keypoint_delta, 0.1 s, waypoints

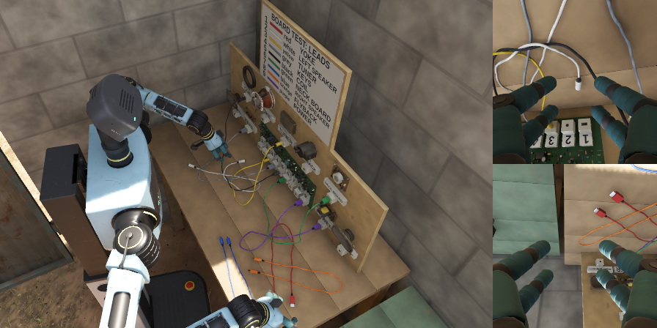R 97 1112 426, 48 82 31, -54 0 84, 50, tips 19 -33 131, 19 33 131, -19 33 131, -19 -33 131. L -96 1224 1147, 41 90 12, -28 0 96, 38, tips 19 28 131, 19 -27 131, -19 -27 131, -19 27 131. Base. Camera 1318, 0 75 66, 100 0 0

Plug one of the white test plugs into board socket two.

R500500500503500496498500504t500500501i500500500m500501500r500500500 L519516497525488497519488515t500495500i500505500m500505500r500495500 B500500500
